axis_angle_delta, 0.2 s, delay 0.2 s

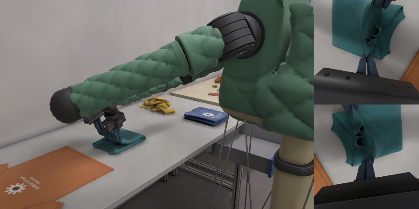R 648 214 876, 7 -30 -95, -1 -95 30, 2. L 781 213 877, -7 -31 -95, -2 95 -31, 6. Base. Camera -353 1113 1473, 61 -73 -31, -77 -64 0

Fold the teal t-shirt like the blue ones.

right position: 0.0 1.0 -3.5; rotation: -1.00 0.00 -0.01 2.5; gripper: 0.3
left position: 0.1 1.0 -3.6; rotation: -1.00 0.00 0.02 2.4; gripper: 0.4
